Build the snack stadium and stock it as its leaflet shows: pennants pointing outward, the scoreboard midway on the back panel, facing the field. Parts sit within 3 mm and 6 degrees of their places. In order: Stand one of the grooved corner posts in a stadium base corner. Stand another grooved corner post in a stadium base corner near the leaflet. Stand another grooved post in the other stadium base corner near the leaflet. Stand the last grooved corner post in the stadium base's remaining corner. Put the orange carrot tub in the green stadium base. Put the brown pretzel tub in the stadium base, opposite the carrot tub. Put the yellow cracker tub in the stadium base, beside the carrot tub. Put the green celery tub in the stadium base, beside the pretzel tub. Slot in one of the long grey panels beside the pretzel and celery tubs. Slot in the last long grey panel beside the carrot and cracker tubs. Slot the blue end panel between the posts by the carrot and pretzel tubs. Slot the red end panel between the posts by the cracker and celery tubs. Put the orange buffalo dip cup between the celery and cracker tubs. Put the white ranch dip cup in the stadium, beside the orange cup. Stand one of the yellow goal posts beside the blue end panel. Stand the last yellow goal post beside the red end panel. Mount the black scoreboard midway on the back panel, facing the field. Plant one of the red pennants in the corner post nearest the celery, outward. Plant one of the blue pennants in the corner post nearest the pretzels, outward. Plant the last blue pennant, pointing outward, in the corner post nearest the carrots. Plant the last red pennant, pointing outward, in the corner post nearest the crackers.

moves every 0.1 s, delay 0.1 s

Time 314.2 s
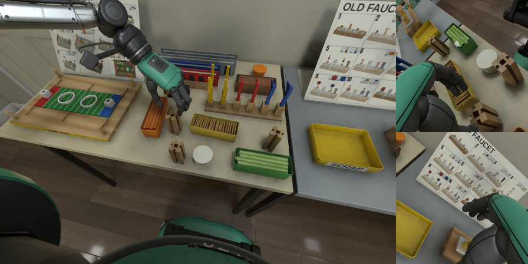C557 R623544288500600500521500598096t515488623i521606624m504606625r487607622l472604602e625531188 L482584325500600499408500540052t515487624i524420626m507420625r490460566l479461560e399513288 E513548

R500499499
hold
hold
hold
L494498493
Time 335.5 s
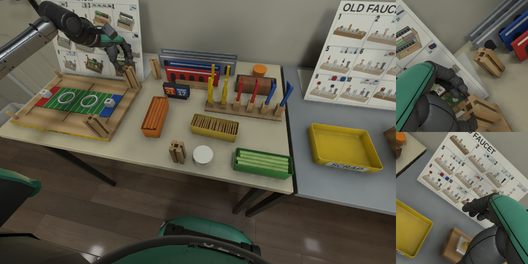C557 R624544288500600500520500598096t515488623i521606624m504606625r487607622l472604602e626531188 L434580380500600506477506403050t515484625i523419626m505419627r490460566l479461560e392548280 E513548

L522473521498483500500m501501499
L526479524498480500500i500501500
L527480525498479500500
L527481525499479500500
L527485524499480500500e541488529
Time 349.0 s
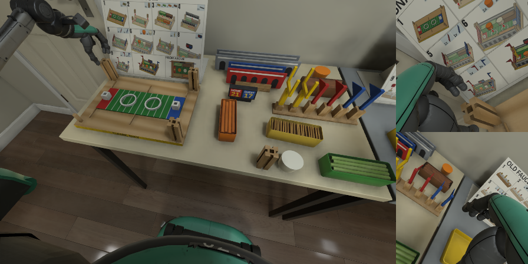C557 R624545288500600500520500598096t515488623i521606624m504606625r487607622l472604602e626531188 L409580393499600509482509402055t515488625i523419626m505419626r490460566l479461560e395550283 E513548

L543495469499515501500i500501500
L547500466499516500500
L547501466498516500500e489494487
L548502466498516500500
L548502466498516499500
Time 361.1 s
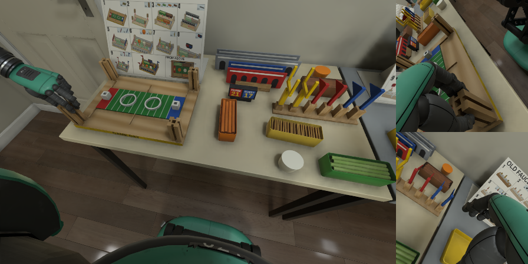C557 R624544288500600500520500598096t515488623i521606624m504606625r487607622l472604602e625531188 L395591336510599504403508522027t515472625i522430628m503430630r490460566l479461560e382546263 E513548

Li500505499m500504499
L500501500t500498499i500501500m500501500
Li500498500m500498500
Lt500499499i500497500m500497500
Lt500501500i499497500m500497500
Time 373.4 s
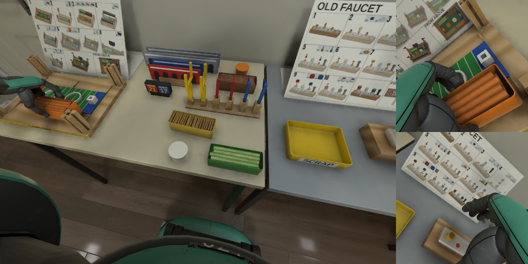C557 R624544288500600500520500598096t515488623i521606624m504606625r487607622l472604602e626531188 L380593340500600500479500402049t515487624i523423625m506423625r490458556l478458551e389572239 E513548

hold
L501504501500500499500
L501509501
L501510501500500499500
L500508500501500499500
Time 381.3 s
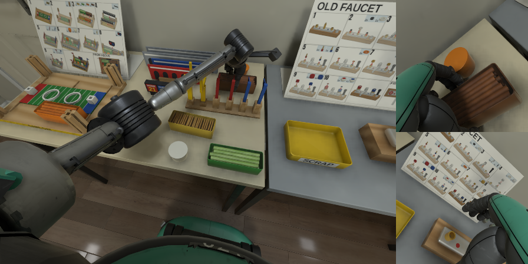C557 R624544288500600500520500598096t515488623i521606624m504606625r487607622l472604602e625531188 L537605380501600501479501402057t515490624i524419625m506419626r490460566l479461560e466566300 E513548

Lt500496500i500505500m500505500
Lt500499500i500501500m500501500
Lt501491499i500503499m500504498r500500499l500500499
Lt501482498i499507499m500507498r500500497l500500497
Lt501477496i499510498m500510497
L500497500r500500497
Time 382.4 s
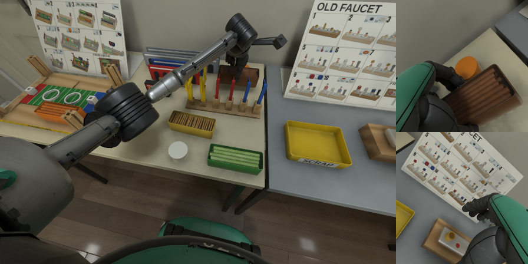C557 R624545288500600500520500598096t515488623i521606624m504606625r487607622l472604602e625531188 L537592380502600501479501402049t515486624i524423625m507423625r491460560l479460554e465561302 E513548

L491458503r500499497l500500498
L478464507
L464472511
L452482515r499499499l500499499
L445491517
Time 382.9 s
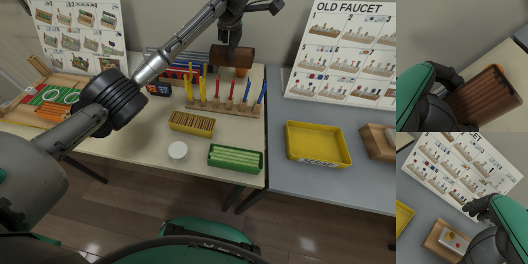C557 R624545288500600500520500598096t515488623i521606624m504606625r487607622l472604602e625531188 L524576384502600501479502402049t515487624i524423625m506423625r490459557l479459552e457557306 E513548

L442496517
L442496515r500499499l500499499e462501500
L442495511
L441495508
L441496505
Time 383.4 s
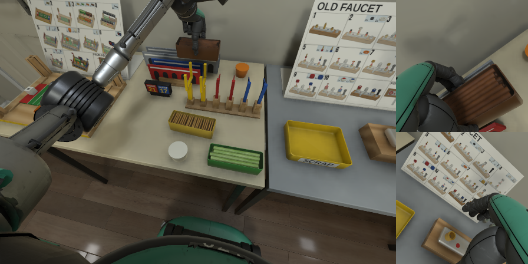C557 R624544288500600500520500598096t515488623i521606624m504606625r487607622l472604602e625531188 L494574390502600501479502402049t515487624i524423625m506423625r490457556l478458551e438558305 E513548

L440496503
L440495500
L441495498
L441495496
L441495495
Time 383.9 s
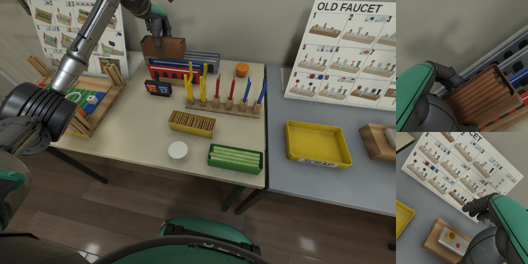C557 R624544288500600500520500598096t515488623i521606624m504606625r487607622l472604602e625531188 L467572390502600502479502402049t515487624i524423625m506423625r490457556l478458551e423560300 E513548

L440495494
L440496494e468493483
L441495494e470491483
L441495495
L441496494
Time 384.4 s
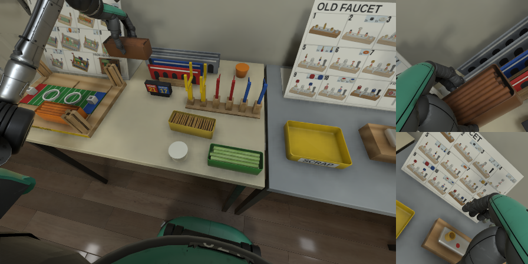C557 R624544288500600500520500598096t515488623i521606624m504606625r487607622l472604602e626531188 L433569387502600502479502402049t515487624i524423625m506423625r490457556l478458551e404557289 E513548

L440496494
L441495494
L441495494
L442498494499500501500
L444503495
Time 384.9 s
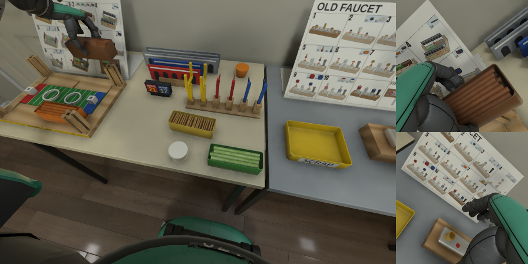C557 R624544288500600500520500598096t515488623i521606624m504606625r487607622l472604602e626531188 L406568384502600502479502402049t515487624i524423625m506423625r490457556l478458551e396553283 E513548

L456517496
L470533496
L485544498
L494546499
L500541499
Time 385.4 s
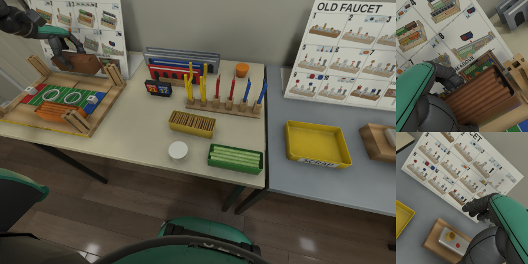C557 R624544288500600500520500598096t515488623i521606624m504606625r487607622l472604602e626531188 L389582383501600501479501402049t515487624i524423625m506423625r490457556l478458551e393554279 E513548

L501532499
L500517499
L500506499
hold
hold
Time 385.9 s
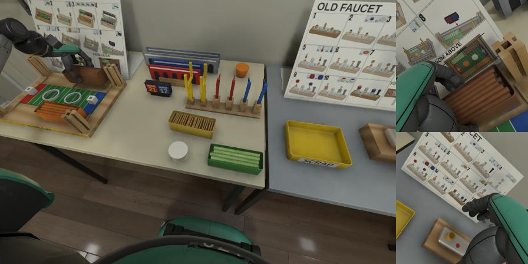C557 R624544288500600500520500598096t515488623i521606624m504606625r487607622l472604602e626531188 L389593382501600501479501402049t515487624i524423625m506423625r490457556l478458551e394558277 E513548

L500503500
L500508500500500499500
L500510499
L500508499
L500507500
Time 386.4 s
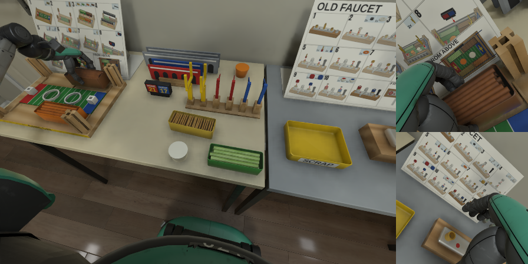C557 R624545288500600500520500598096t515488623i521606624m504606625r487607622l472604602e626531188 L389596382502600501479501402049t515487624i524423625m506423625r490457556l478458551e394559277 E513548

L500506500
L500506500
L500506499
hold
L500501500
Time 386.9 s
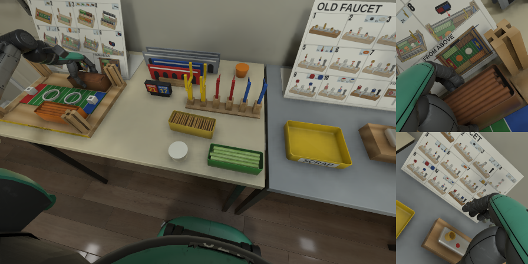C557 R624544288500600500520500598096t515488623i521606624m504606625r487607622l472604602e626531188 L389600382502600501479501402049t515487624i524423625m506423625r490457556l478458551e395561276 E513548

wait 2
Lt501483498i499509499m500509498
L500500500t500494500i500503500m500503500
Lt500501500i500499500m500499500
L500499499t500501500
L500498499t500501500i500498500m500498500
L500496500t500502500i500498500m500498500
L500486500t500505500i500494500m500493500r500501502l500501501
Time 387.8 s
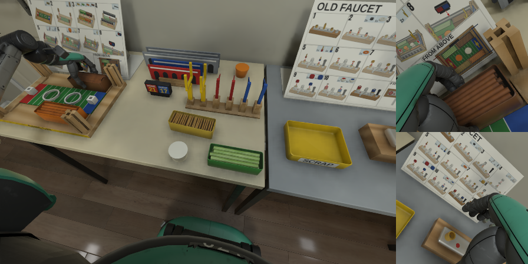C557 R624545288500600500520500598096t515488623i521606624m504606625r487607622l472604602e625531188 L389600382502600501479501402053t515489624i524421625m506421625r490457556l478458551e395561276 E513548

L500474500t500511500i500489500m500489500r500503503l500500503
L502461498t500508500i500490500m500490500r500502506l500501504
L506457494t500504500r500501504l501502506e490484497
L516462483r500500503e483485484
L526472471i500499500m500499500r500500502l500501502e478487471
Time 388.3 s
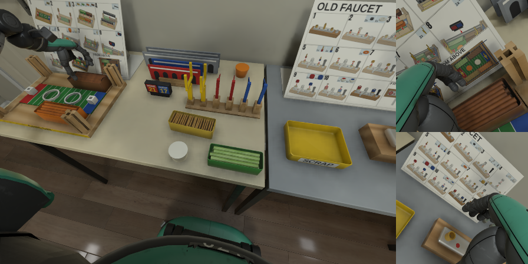C557 R624544288500600500520500598096t515488623i521606624m504606625r487607622l472604602e625531188 L390586381502600501479501402074t515498625i524410625m506410625r490460561l478459555e392556276 E513548

L535482462r500500502l500500502e477488464
L540489459500501499500r500500502e481492465
L544493460r500500502e489501471
L546493463499502499500r500500502l501501501e496510480
L548492467r500500502e500510488
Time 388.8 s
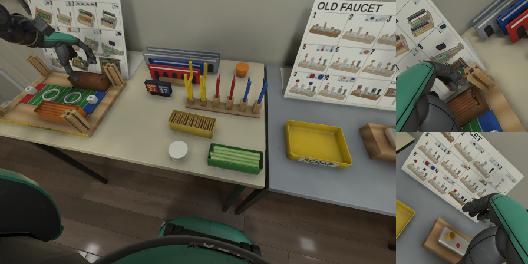C557 R624544288500600500520500598096t515488623i521606624m504606625r487607622l472604602e626531188 L411576362501600502478502402074t515498625i524409625m506409625r490460564l478460559e382553259 E513548

L550493470
L552491474499501500500
L554492476
L556492479500502499500
L556492480
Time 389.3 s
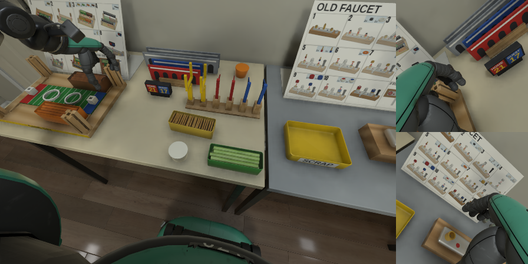C557 R624545288500600500520500598096t515488623i521606624m504606625r487607622l472604602e626531188 L434573349501600501476501403074t515498625i524409625m506409625r490460566l479461560e382553259 E513548

L555492481e508495525
L555492482500501499500e520518533
L557492482500502499500
L557491482
L557492481500502500500
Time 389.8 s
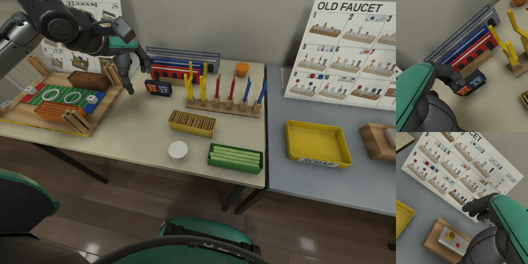C557 R624544288500600500520500598096t515488623i521606624m504606625r487607622l472604602e626531188 L465569338501600501474502403074t515498625i524409625m506409625r490460566l479461560e393557276 E513548

L556493481
L554499481
L549508483500501500500
L534524488
L518538493
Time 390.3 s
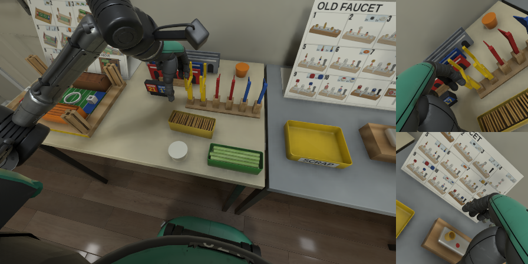C557 R624544288500600500520500598096t515488623i521606624m504606625r487607622l472604602e625531188 L492569329501600501472502404074t515498625i524409625m506409625r490460566l479461560e412566291 E513548

L506547497
L501547499
L499541499
L499533499
L500518499500500499500
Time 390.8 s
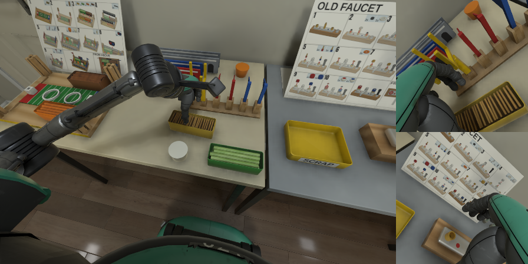C557 R624544288500600500520500598096t515488623i521606624m504606625r487607622l472604602e626531188 L495591328501600501472501404074t515498625i524409625m506409625r490460566l479461560e409572282 E513548

L500507500
hold
hold
L499510500499500501500
L498521501
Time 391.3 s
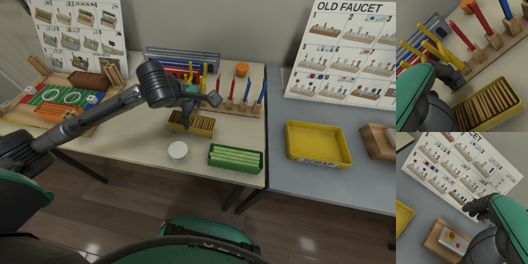C557 R624544288500600500520500598096t515488623i521606624m504606625r487607622l472604602e626531188 L495594328502600501472501404074t515498625i524409625m506409625r490460566l479461560e408573282 E513548

L498527501
L499524500e496502493
L500515499e498500497
hold
L500500500
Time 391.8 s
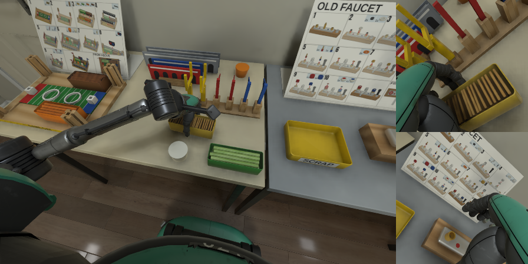C557 R624544288500600500520500598096t515488623i521606624m504606625r487607622l472604602e626531188 L494605329501600500472500404074t515498625i524409625m506409625r490460566l479461560e407574279 E513548

hold
Lt500498500i500503500m500503500
Lt500496500i500505500m500505500
Li500505500m500505500
Lt500496500i500505500m500505500
Lt500496500i500505500m500505500
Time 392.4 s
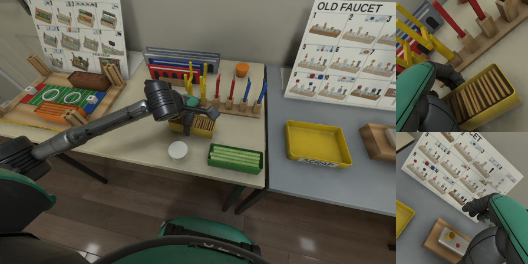C557 R624544288500600500520500598096t515488623i521606624m504606625r487607622l472604602e625531188 L494605329501600500472500404067t515495625i524413625m506413625r490460566l479461560e407574279 E513548

Lt500496500i500505500m500505500
Lt500496500i500505500m500505500
Lt500496500i500505500m500505500
Lt500496500i500505500m500505500
Lt500496500i500505500m500505500
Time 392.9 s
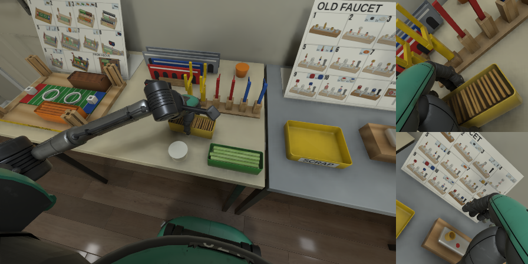C557 R624544288500600500520500598096t515488623i521606624m504606625r487607622l472604602e625531188 L494605329501600500472500404053t515489625i524421625m506421625r490460566l479461560e407574279 E513548

Lt501500500i500501500m500501500
Lt501492500i499503500m500503499r500500499l500500499
Lt501483498i499507499m500507498r500500497l500500497
Lt501476496i499510498m500510497l501500497
L500498500t501478496r500500497
L500487500t501477496i499513498m500512497r500500497l501499497
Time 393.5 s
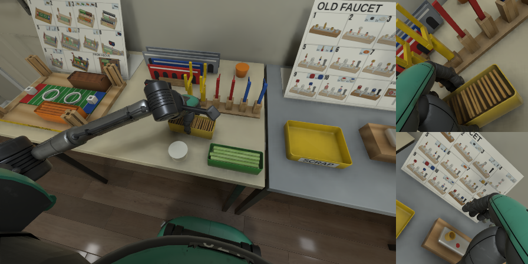C557 R624544288500600500520500598096t515488623i521606624m504606625r487607622l472604602e625531188 L494605329501600500472500404049t515487624i524423625m506423625r490460563l479461557e407574279 E513548

L500474500
L500464500r500500497
L500460501i499512498r500500497l500500498
L501458501
L499459501m499512497r500499498l500500498
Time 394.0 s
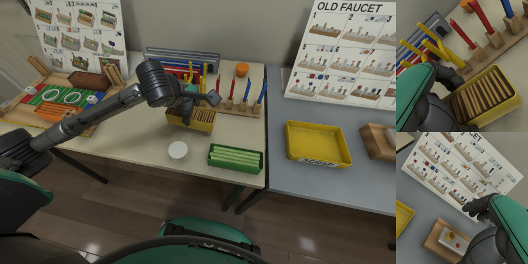C557 R624544288500600500520500598096t515488623i521606624m504606625r487607622l472604602e625531188 L494590329501600500472501404049t515487624i524423625m507423625r491460559l479460554e409571284 E513548

L494459501
L486460502
L470469504500499501500r499499499l500499499
L455481507e463479482
L445492508499499500500
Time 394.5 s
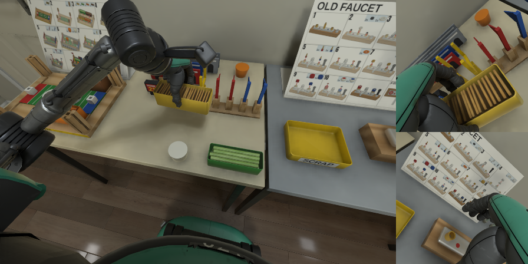C557 R624544288500600500520500598096t515488623i521606624m504606625r487607622l472604602e625531188 L488573329501600500473501404049t515487624i524423625m506423625r490459558l479460552e408566287 E513548

L443497508r500499499l500499499
L450499506500499500500
L460499505
L465499504500499500500
L470499504e479460471
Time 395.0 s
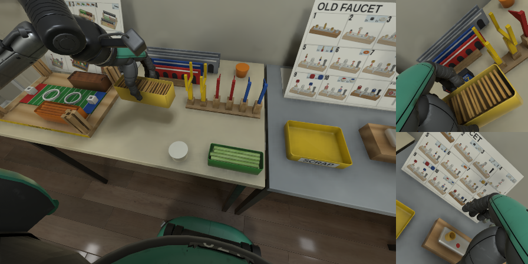C557 R624544288500600500520500598096t515488623i521606624m504606625r487607622l472604602e626531188 L461571333501600500474500403049t515487624i524423625m506423625r490458556l478459551e383546265 E513548

L475498504e489484479
L478499503e498517485
L478500503500499501500e503533489
L478499503
L477499503
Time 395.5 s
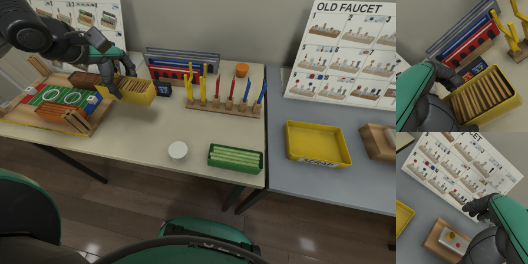C557 R624544288500600500520500598096t515488623i521606624m504606625r487607622l472604602e626531188 L449571335501600500474500403049t515487624i524423625m506423625r490458556l478458551e381551257 E513548

L465499504
L452499506500499500500
L442499507
L440499508499499501500
L441499508499499501500
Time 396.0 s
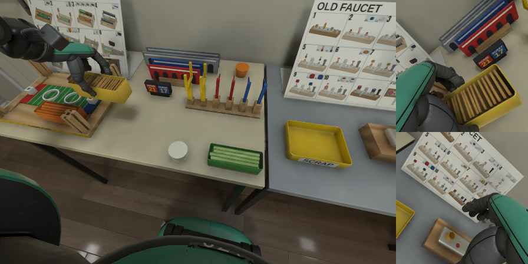C557 R624544288500600500520500598096t515488623i521606624m504606625r487607622l472604602e626531188 L427570338501600500475501403049t515487624i524423625m506423625r490458556l478458551e385564249 E513548

L442499508
L442498507500499501500
L442498507
L442498508500499501500
L442498508
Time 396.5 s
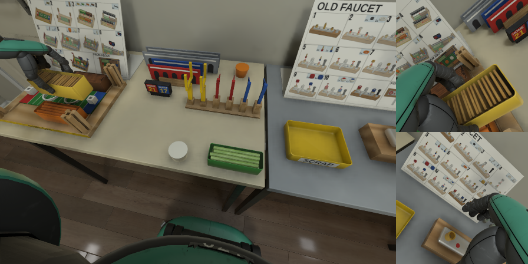C557 R624544288500600500520500598096t515488623i521606624m504606625r487607622l472604602e626531188 L397570341501600500477500403049t515487624i524423625m506423625r490458556l478458551e385565247 E513548

L441498508500499501500
L442499508
L442498508e493480509
L442498508500499501500e492475511
L442499508e492471513
